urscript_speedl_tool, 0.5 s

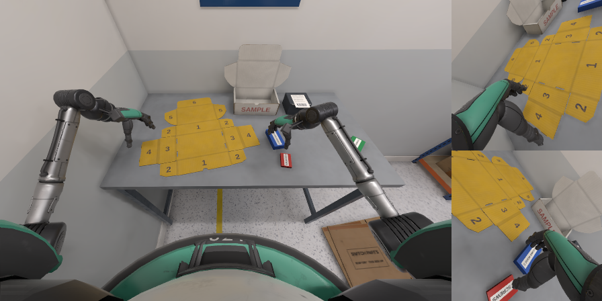R 221 475 421, 7 100 -3, -46 5 89, 83, tips 15 -2 124, 21 96 125, 4 95 125, -12 96 122, -27 94 107. L -326 427 398, -4 100 -8, -40 -9 -91, 96, tips 15 12 123, 21 -106 124, 4 -106 125, -13 -107 122, -28 -104 102. Base. Head 0 52. Camera 1418, 0 80 60, 100 0 0

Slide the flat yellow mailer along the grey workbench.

speedl(in_tool([0.146, 0.167, -0.009, 0.07, 0.07, 0.07]), a=5) # right
rq_move(36) # right
set_thumb([0.000, 0.000, 0.000]) # right
set_index([0.000, 0.000, 0.000]) # right
set_middle([0.000, 0.000, 0.000]) # right
set_ring([0.000, 0.000, 0.000]) # right
set_little([0.000, 0.000, 0.000]) # right
speedl(in_tool([0.003, -0.012, 0.095, -0.01, 0.00, 0.00]), a=5) # left
rq_move(20) # left
set_thumb([0.000, -0.029, 0.005]) # left
set_index([0.000, 0.017, 0.003]) # left
set_middle([0.000, 0.011, 0.000]) # left
set_ring([0.000, 0.015, 0.000]) # left
set_little([0.000, 0.012, 0.006]) # left
set_base([0.000, 0.000, 0.000])
set_head([0.00, 0.00])
